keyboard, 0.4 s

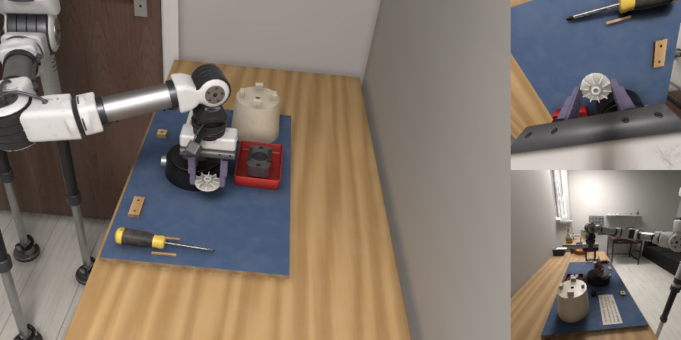R -46 725 890, 0 100 -1, -100 0 5, 52. Base. Camera 827, 5 61 79, 100 -8 0

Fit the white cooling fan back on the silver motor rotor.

> a13 r70 w53 x10
